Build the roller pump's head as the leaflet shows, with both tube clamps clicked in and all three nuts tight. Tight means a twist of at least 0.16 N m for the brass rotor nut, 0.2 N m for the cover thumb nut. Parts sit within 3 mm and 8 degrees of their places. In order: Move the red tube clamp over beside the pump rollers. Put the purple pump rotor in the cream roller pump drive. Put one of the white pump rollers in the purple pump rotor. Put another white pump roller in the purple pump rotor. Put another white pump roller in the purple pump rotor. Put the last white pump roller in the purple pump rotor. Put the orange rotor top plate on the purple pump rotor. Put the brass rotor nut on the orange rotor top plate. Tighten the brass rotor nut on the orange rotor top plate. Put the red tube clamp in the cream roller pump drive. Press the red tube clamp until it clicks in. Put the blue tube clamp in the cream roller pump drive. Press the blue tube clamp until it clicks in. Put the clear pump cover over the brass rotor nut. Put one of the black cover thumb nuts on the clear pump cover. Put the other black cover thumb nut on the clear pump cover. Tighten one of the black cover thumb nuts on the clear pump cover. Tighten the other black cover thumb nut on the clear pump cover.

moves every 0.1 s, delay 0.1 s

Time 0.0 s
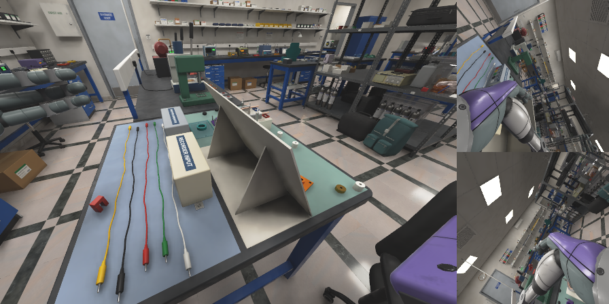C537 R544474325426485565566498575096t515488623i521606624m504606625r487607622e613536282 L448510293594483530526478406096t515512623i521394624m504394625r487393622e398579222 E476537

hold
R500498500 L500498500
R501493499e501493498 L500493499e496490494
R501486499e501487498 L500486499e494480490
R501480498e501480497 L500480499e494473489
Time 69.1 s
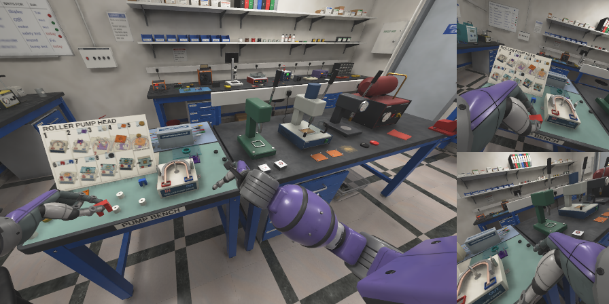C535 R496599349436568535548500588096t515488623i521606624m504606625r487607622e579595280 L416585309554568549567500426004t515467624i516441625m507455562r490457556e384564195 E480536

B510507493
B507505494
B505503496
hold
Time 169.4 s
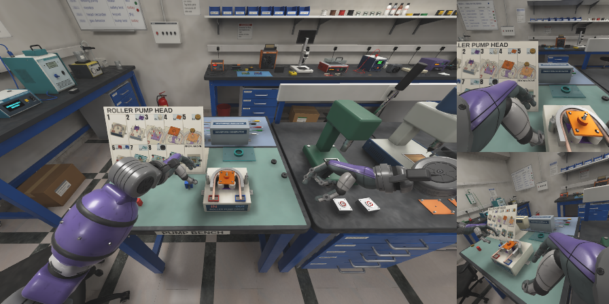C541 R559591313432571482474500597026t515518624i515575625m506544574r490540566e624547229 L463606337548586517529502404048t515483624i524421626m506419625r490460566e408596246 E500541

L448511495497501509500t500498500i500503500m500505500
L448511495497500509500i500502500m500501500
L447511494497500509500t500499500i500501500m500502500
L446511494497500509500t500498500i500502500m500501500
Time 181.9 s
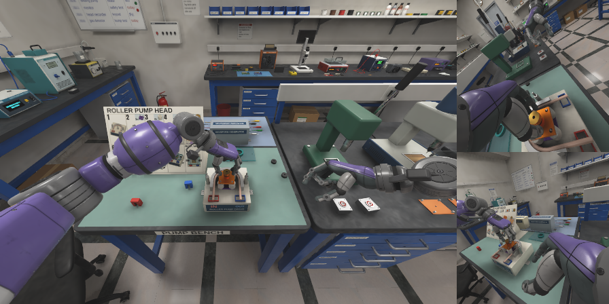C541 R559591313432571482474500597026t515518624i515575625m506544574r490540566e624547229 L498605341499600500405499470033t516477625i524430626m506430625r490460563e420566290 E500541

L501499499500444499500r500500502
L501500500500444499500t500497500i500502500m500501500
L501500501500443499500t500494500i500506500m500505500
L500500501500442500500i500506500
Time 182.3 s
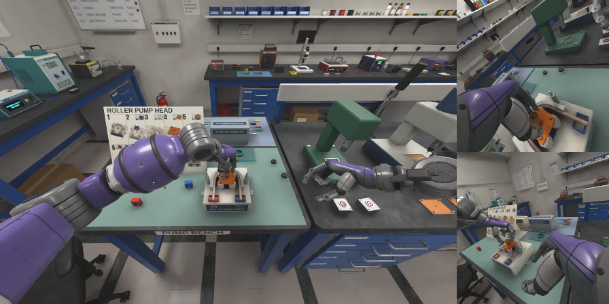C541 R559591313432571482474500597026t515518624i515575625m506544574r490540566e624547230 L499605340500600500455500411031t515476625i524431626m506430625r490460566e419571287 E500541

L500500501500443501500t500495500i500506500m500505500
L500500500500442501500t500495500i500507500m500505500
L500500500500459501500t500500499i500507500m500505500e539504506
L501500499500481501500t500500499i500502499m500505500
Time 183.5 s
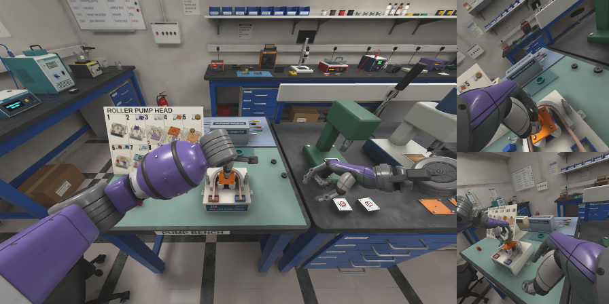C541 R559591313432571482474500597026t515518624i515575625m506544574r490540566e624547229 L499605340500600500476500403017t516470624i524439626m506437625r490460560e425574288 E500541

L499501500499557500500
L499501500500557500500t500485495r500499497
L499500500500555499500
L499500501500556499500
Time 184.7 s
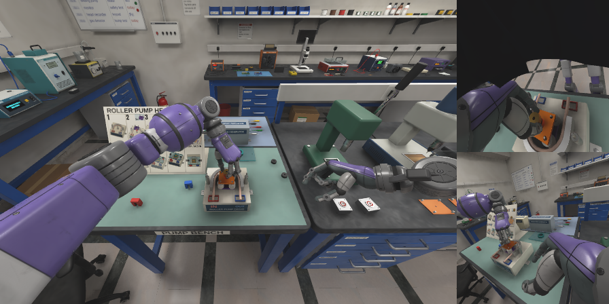C541 R559591312432571482474500597026t515518624i515575625m506544574r490540566e624547229 L498605340499600500427499568020t516473625i525438626m506436625r490459556e442557300 E500541

L498500500500444499500t499501500i500497500m500496500
L500499500500444499500t499505500i500492500m500494500r500500504
L501499500500444499500t500504500i499493500r500501505
L501499499500445499500m500497500r500500507e474515480
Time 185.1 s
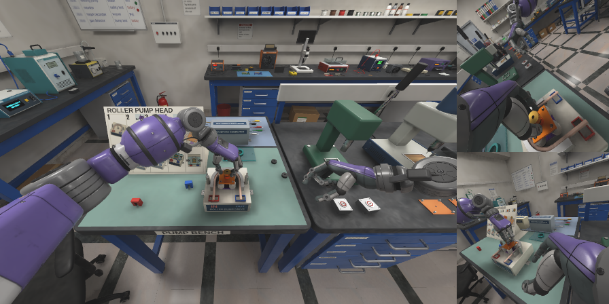C541 R559591313432571482474500597026t515518624i515575625m506544574r490540566e625547229 L498605341499600500400499497029t515475625i525432626m506431625r490459558e424563294 E500541

L500500499500445499500r500501506
L501500500500445499500r500500504
L501500500500444499500i500501500
L501500500501443499500t500494500i500506500m500504500r500500501
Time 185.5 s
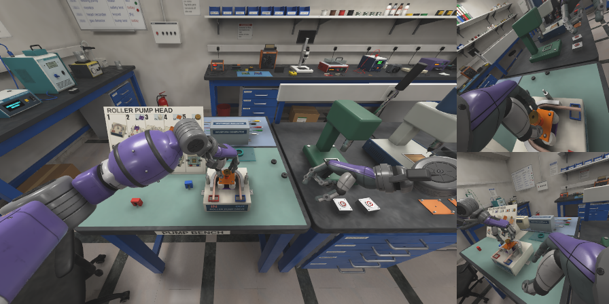C541 R559591313432571482474500597026t515518624i515575625m506544574r490540566e625547230 L498605340499600499431499427033t515477624i524429626m506429625r490460565e417569287 E500541

L500500501501442500500
L500500501500442500500i500507500m500505500
L501500501499442501500t500495500i500507500m500505500
L501500500500460501500t500501500i500507500m500505500
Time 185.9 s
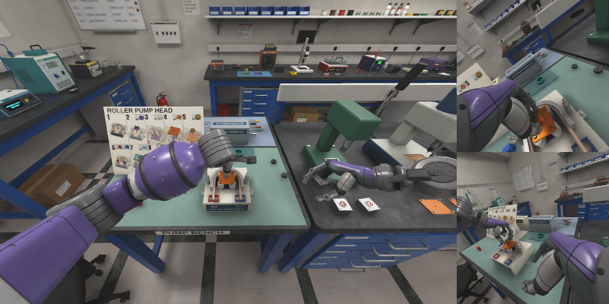C541 R559591313432571482474500597026t515518624i515575625m506544574r490540566e624547230 L498605340501600500506500400022t515472625i524436626m506434625r490460566e429576288 E500541

L501500499500501501500i500502499m500505500
L499501499500538501500t500496499i499504499m500503499
L498501499499555501500t501489497i499506498m500504498r500499498e454487493
L499501499499557501500t501483495i498509497m500506497r500500497
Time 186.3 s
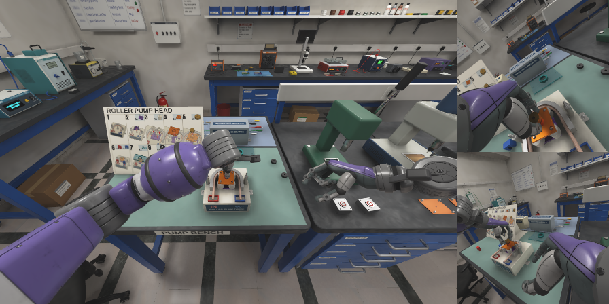C541 R559591313432571482474500597026t515518624i515575625m506544574r490540566e625547229 L499605340500600500495500400020t516472625i524438626m506437626r490460566e432577288 E500541

L500500499500559501500i498511496
L500500500500557500500m500507497r500500497
L499500500499557499500t501485496r500500497
L499500500499555499500
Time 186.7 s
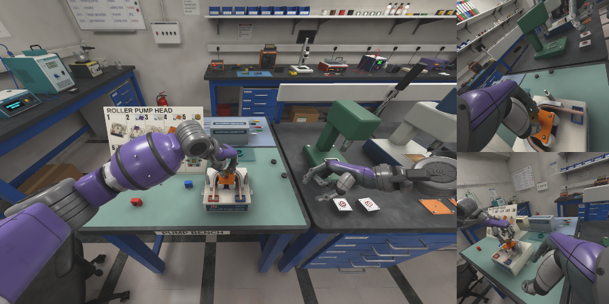C541 R559592313432571482474500597026t515518624i515575625m506544574r490540566e624547230 L499605340499600500424499435017t515470624i524439625m506437625r490460562e418570287 E500541

L500500500499555499500r500500497
L500500500500556500500
L500500501500556500500
L500500501500557500500t501489497i499507498m500505498r500500499
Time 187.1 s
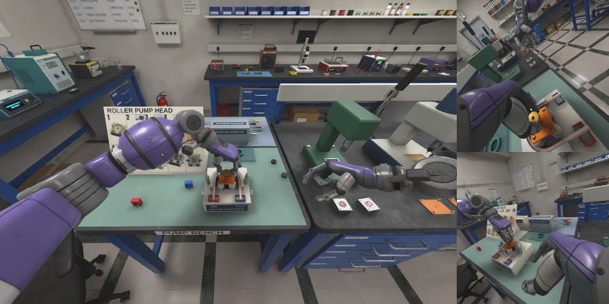C541 R559592313432571482474500597026t515518624i515575625m506544574r490540566e625547230 L498605340499600500402499518017t515470624i524439625m506437625r490460559e427564294 E500541

L501500500500559500500t500497499i500502499m500501499r500500501
L501500500500548500500t500501500i500499500m500499500
L501500500500507500500t500501500i500498500m500498500
L500500500500467501500t499501499i500498500m500497500e466512490
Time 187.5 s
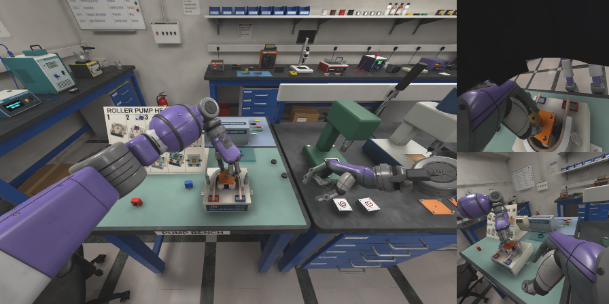C541 R559592313432571482474500597026t515518624i515575625m506544574r490540566e624547229 L498605340500600500429500570021t516473625i524438625m506437625r490460559e442558300 E500541

L498501500500447501500t499501499i500497500m500497500
L499500500500444500500t500505500i500492500m500494500r500500501
L500500500500443499500t500504501r500500504
L501499500501445499500i499495500m500497501r500500505
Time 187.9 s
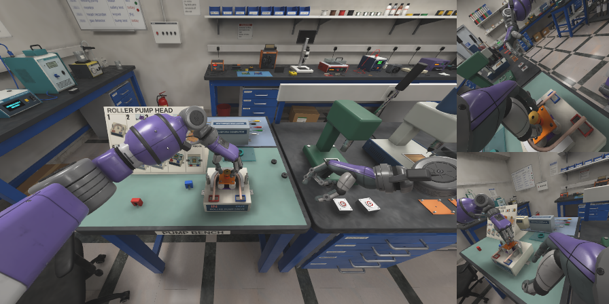C541 R559591313432571482474500597026t515518624i515575625m506544574r490540566e625547230 L498605341499600500400499505029t515476624i524433625m506432625r490460560e427564294 E500541

L501500499501446499500e481516482
L501500499500445499500r500500503
L500500500500444499500
L500499501501444499500t500495500i500502500m500503500
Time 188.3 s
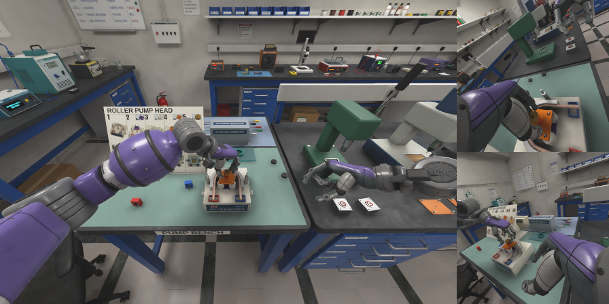C541 R559591313432571482474500597026t515518624i515575625m506544574r490540566e625547230 L498605340499600499426499433033t515477625i523429625m506430626r490460565e418570287 E500541

L501500501500442500500t500493500i500505500m500506500
L501500501500443500500t500493500
L500500500500443500500t500494500i500505500m500506500
L500500500500444501500t500499500i500505500m500506500e549507509
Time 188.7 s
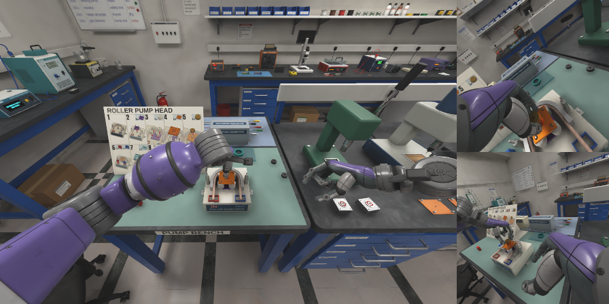C541 R559591313432571482474500597026t515518624i515575625m506544574r490540566e624547230 L499605341501600500498500400022t515472625i523434625m506435626r490460566e428576287 E500541

L500501499500463501500t500500499i500505500m500501499
L501501499500484502500t500495499i500501500m500502499
L500501499t501488497i500503499m500505498r500500499
Lt502482495i499506497m500508497r500500497
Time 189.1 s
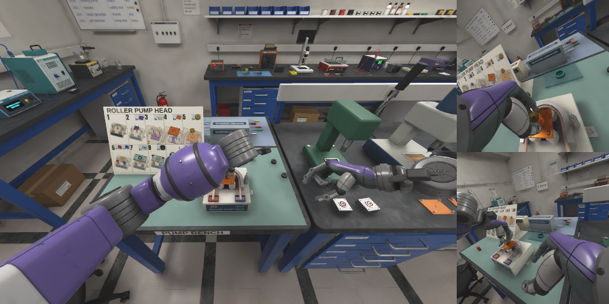C541 R559591313432571482474500597026t515518624i515575625m506544574r490540566e624547229 L499605340500600501540501408020t514471625i524436626m506436626r490460566e441579289 E500541

L500500500499502500500t502482494i499508497m499509496
L499500500499520500500t502483495m499509496r500500497e478495500
L499500500500542500500r500500497
L498500500500555500500
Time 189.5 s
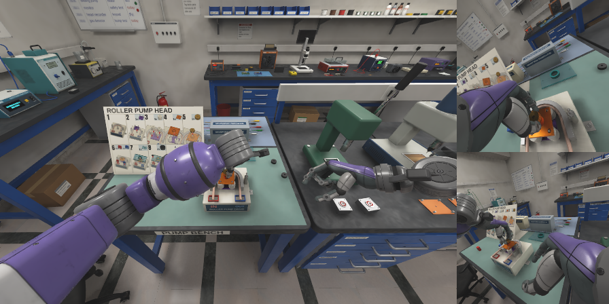C541 R559591312432571482474500597026t515518624i515575625m506544574r490540566e624547229 L498605340500600500523500403017t516468624i524437625m505437625r490460562e438578290 E500541

L499500500500558500500r500500497
L499500500500559500500e460481494
L500500500500558500500t499484495i498508498r500499497
L500500500499556499500
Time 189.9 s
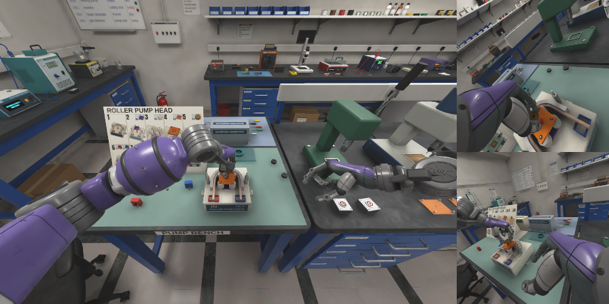C541 R559591312432571482474500597026t515518624i515575625m506544574r490540566e625547229 L498605340499600500444499417016t517468624i524436625m505437625r490460559e420572287 E500541

L500500500499555499500
L500500501499554499500r500499498
L500500501500554499500
L500500500500555500500
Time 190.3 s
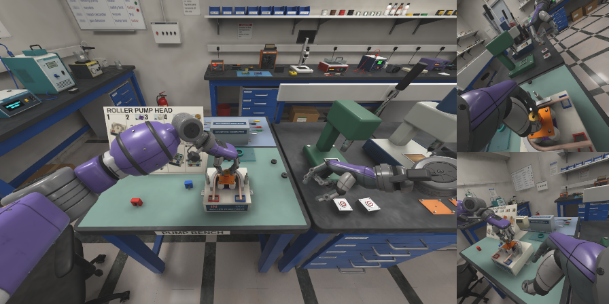C541 R559591312432571482474500597026t515518624i515575625m506544574r490540566e625547229 L498605341499600499402499481017t516468624i524436625m505437625r490458557e418565290 E500541

L500500500500557500500t499486496m501508498r500499500
L501500500500557500500t500494498i499503499m500504499
L501500500500555500500t501500500i500499500m500500499r500500501
L501500499500525500500t501501500m500499500r500501500
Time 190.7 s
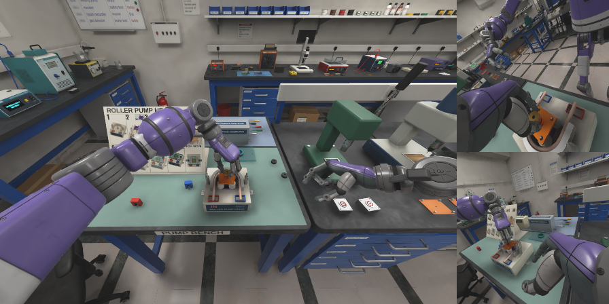C541 R559591312432571482474500597026t515518624i515575625m506544574r490540566e625547229 L498605341500600500418500558018t515469625i524436625m505437626r490457556e435560298 E500541

L500501499500481501500t500501500i500498500m500498500
L499501499501452501500t499500499i500497500m500497500e448518483
L498500499501443500500t500501499i500495500m500495500
L500500500501442499500t500506499i500495500m500495500r500501504
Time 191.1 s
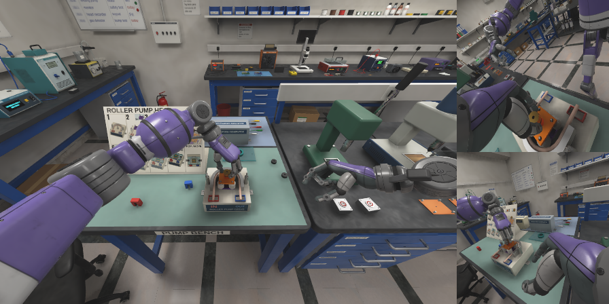C541 R559591312432571482474500597026t515518624i515575625m506544574r490540566e625547229 L498605340499600500406499533023t516472625i524434625m505434625r490458556e434561297 E500541

L501500500501444499500i500497500m501496500r500501505
L501500500501445499500t499504500r500501505e476514481
L500499500501446499500r500501506e489518484
L500500500500445499500
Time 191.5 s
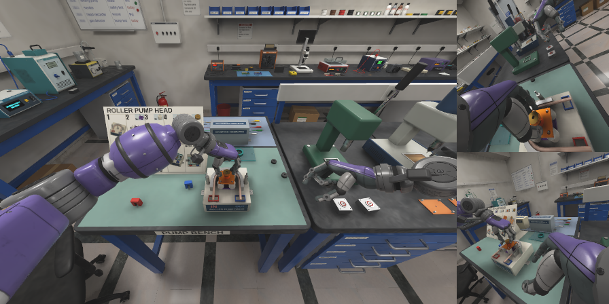C541 R559591313432571482474500597026t515518624i515575625m506544574r490540566e625547230 L498605340499600500411499455033t515477624i524430625m506430625r490459561e418566289 E500541

L500500500500444499500r500500504
L501500501501443499500t500495500i500505500m500505500
L501499501501442500500
L501500500500442500500i500505500m500505500
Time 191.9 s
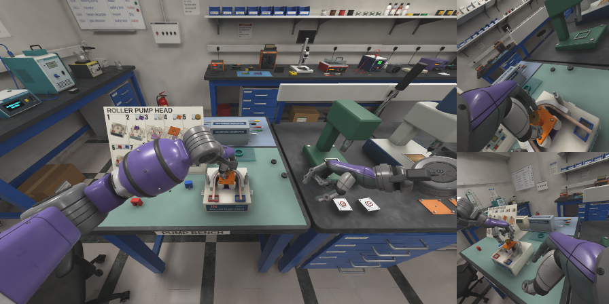C541 R559591313432571482474500597026t515518624i515575625m506544574r490540566e625547230 L498605341500600500470500405029t515475624i524432625m506432625r490460566e422574287 E500541

L500500500500442500500t500496500i500505500m500505500e550509510
L500501499500466501500i500505500m500505500e529499509
L500500500500510502500t500497500i500505500m500505500
L499500500499544501500i499502499m500502499
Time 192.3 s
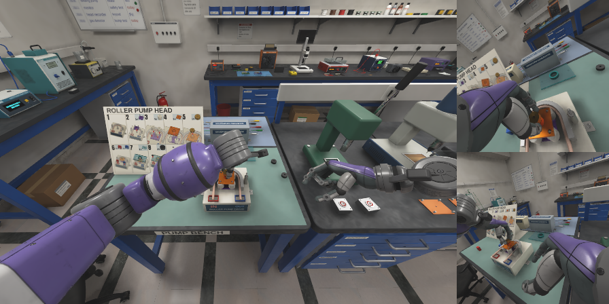C541 R559591313432571482474500597026t515518624i515575625m506544574r490540566e624547229 L498605341500600501527500404020t515472624i524437626m506437626r490460566e437578289 E500541

L499501499499556501500t501491498i499504499m500504498r500500498e454487492
L500501499500557500500t501485496i499506498m500505497r500500497
L501500499500559500500t501485495i499509497m500506497
L501500499499558499500t501487496r500500497
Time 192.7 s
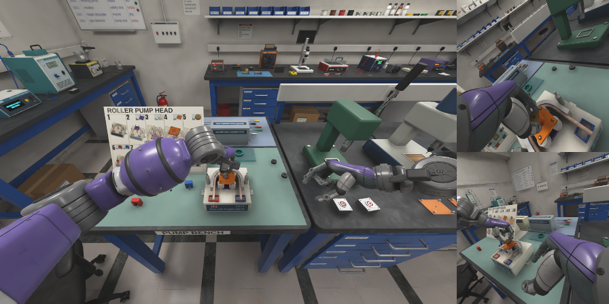C541 R559591313432571482474500597026t515518624i515575625m506544574r490540566e625547230 L498605341499600500452500412018t515470624i524437626m506438625r490460564e422573288 E500541

L500500499499556499500r500500497
L500500499499554499500m500507497
L500500499500555500500r500500497
L501499499500555500500
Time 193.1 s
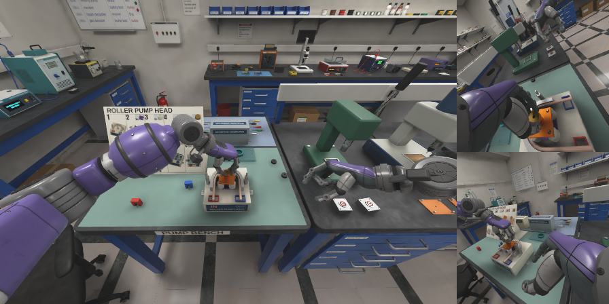C541 R559591313432571482474500597026t515518624i515575625m506544574r490540566e624547229 L498605341499600500404500473017t515469624i525437625m506438625r490460561e417566289 E500541

L500500499499556500500r500499497
L500500499499557500500t501493498i499505499m500504499r500500499
L500500498500559500500t500499500i500501500m500501500r500500501
L500499498500540500500t500501500i500499500m500499500
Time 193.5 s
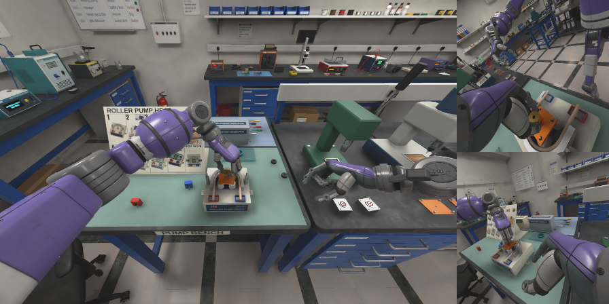C541 R559592313432571482474500597026t515518624i515575625m506544574r490540566e624547229 L498605341500600500414500551018t515470624i525437625m506438625r490459558e433561297 E500541

L500500499500499501500t500501500i500498500m500498500
L499501500501461501500t500500499i500497500m500497500e458514487
L498501500501445500500t500501500i500496500m500497500
L499499499500442500500t501504500i500494500m500495500r500500502
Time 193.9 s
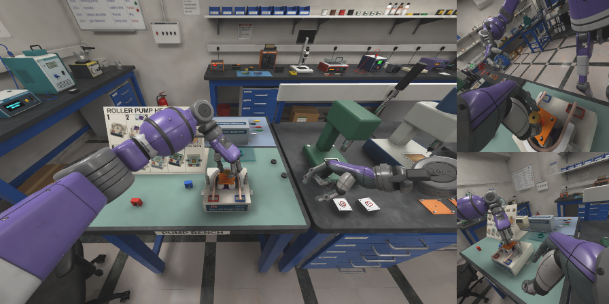C541 R559592313432571482474500597026t515518624i515575625m506544574r490540566e624547230 L498605341499600500409499541022t514472624i525435625m506435625r490459559e436560298 E500541

L500499500500442499500m500495500r500501504
L501499500501444499500i499497500r500501505e470514480
L501500499501446499500r500500504
L501500499501445499500e495517488
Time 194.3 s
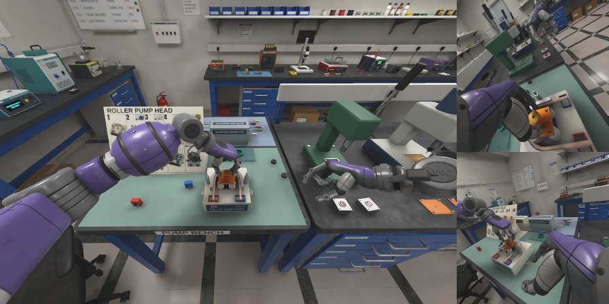C541 R559591313432571482474500597026t515518624i515575625m506544574r490540566e624547230 L498605341499600500407499463032t515476624i524430625m506430625r490460564e419566290 E500541

L500499500500445499500r500500502
L501500501500443499500t500497500i500503500m500503500
L501500501501443500500t500496500i500505500m500505500
L501500500501442500500i500505500
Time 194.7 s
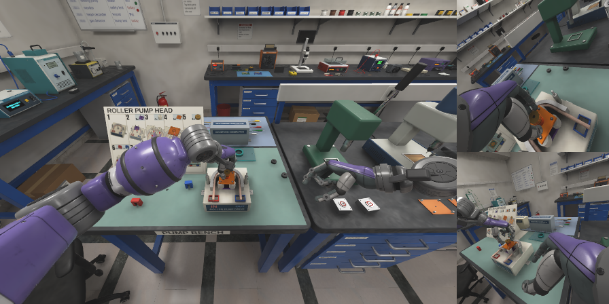C541 R559591313432571482474500597026t515518624i515575625m506544574r490540566e625547230 L498605341500600499462500408029t515475624i524431625m506431625r490460566e420573287 E500541

L500500500500442500500t500497500i500505500m500505500
L500500500500448501500t500497500i500505500m500505500e548507509
L500500499500467501500t500497500i500505500m500505500
Lt500501500i500500499m500505500
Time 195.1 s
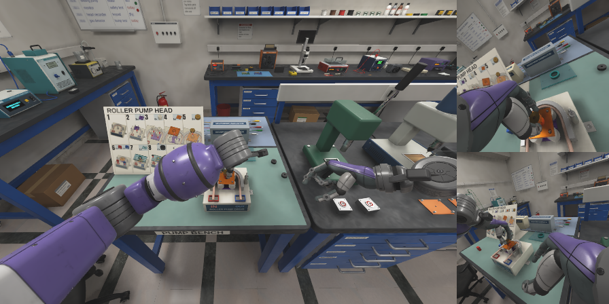C541 R559591313432571482474500597026t515518624i515575625m506544574r490540566e624547230 L498605341501600501536500407021t515472624i524436626m506437625r490460566e438578289 E500541

L500501500499498501500t500497499i500503499m500502499
Lt501491498i499505498m500503498r500499498
Lt501484496i499508498m500505497r500500497
Lt502484496m500506497
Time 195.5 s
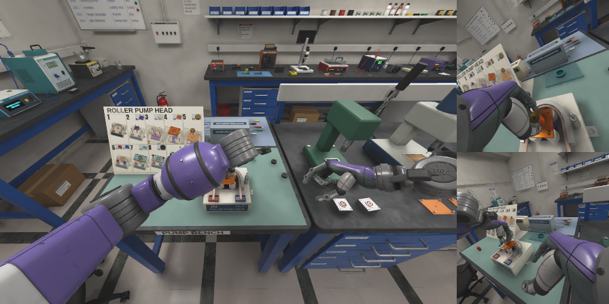C541 R559591313432571482474500597026t515518624i515575625m506544574r490540566e625547230 L498605341500600500541500409019t515471624i524437625m506438625r490460565e441578290 E500541

Li499509498r500500497
L500500500500514500500i498509498m500507498r500500497
L501500501500537500500r500500497
L501500500500552500500r500500497e454490493
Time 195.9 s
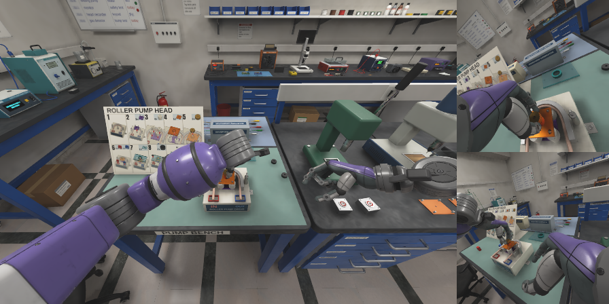C541 R559591313432571482474500597026t515518624i515575625m506544574r490540566e624547230 L498605341499600500518500402017t515471624i524438626m506439625r490460561e435578289 E500541

L501500500500556500500
L501500500499557500500m499506497r500499497
L501501499499557499500
L501501499500556499500
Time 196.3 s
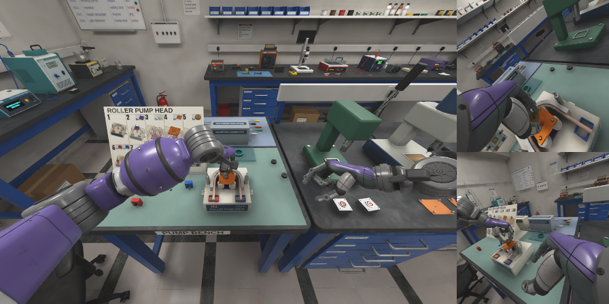C541 R559592313432571482474500597026t515518624i515575625m506544574r490540566e625547230 L498605341499600500449499414017t515470624i523438626m506439625r490459558e422573287 E500541

L500500499500555499500r500499499
L500500499500555500500
L501500499499555500500
L500500499499555500500r499499499
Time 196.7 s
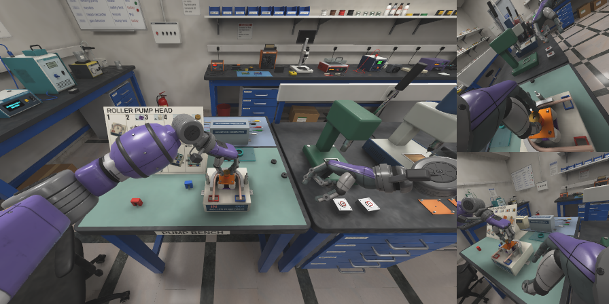C541 R559592313432571482474500597026t515518624i515575625m506544574r490540566e624547230 L498605341499600500403499475017t515470624i523437626m506439625r490458557e418567289 E500541

L500500499500557500500
L500500499500558500500t501492498i499505499m500503499r500499500
L500500499500558500500t500499500i500501500m500501500r501501501
L500500499500537500500t500501500i500499500m500499500
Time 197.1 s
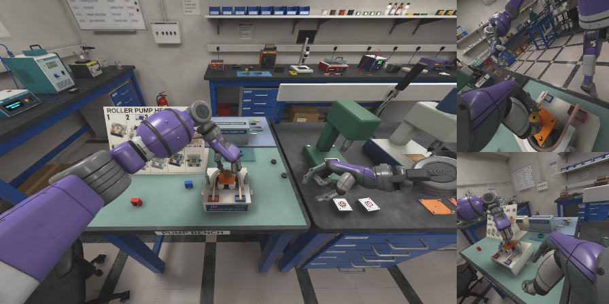C541 R559592313432571482474500597026t515518624i515575625m506544574r490540566e624547230 L498605341500600500415500553018t515471624i523437626m505439625r490457556e434561297 E500541

L500501499500494501500t500501500i500498500m500498500
L499501500501459501500t500501500i500497500m500497500e456516486
L498501500501444500500t500501500i500497500m500497500
L499499500500443499500t501505500i500493500m500493500r500501503
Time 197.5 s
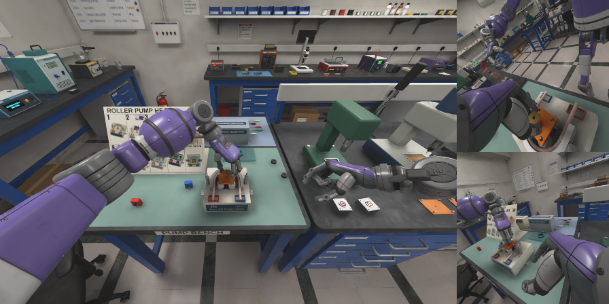C541 R559592313432571482474500597026t515518624i515575625m506544574r490540566e625547230 L498605341499600500408499539023t515474625i523435626m506436625r491458557e436561298 E500541

L500500500500444499500t500504500i500495500m501494500r500501505
L501500500501444499500t500502500m501495500r500501506
L501500500501446499500i500499499r499500505e484517484
L500499500500444499500i500500499r499500504
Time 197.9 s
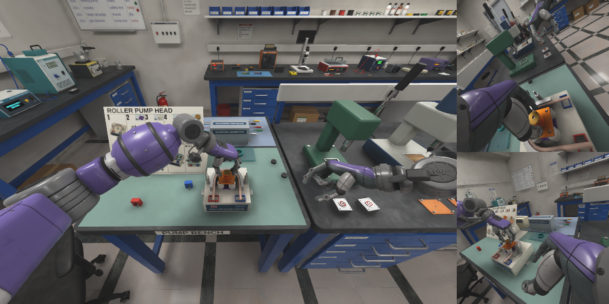C541 R559592313432571482474500597026t515518624i515575625m506544574r490540566e624547230 L498606341499600500408499461033t515477625i523429626m506429625r491460562e419566290 E500541

L500499500500444499500
L501498500501443500500t500495500i500505500m500504500r500500502
L501500500501443500500t500494500i500504500m500505500
L501500501501442500500i500504500m500505500
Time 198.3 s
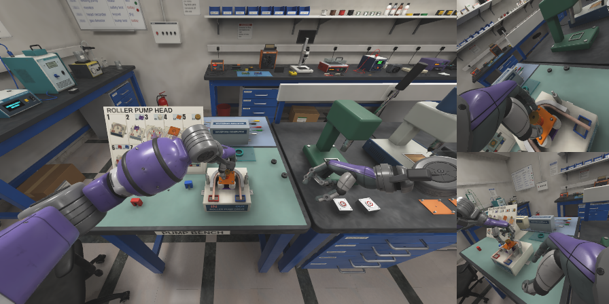C541 R559591312432571482474500597026t515518624i515575625m506544574r490540566e625546230 L498605340500600500474500403026t515473625i523433625m506432625r490460566e425575287 E500541

L500501500500443500500t500495500i500504500m500505500
L500500500500456501500t500500499i500504500m500505500e539502508
L501500500500496501500t500500499i500504500m500505500
L500500501500535501500i500505500m500500499e467489498
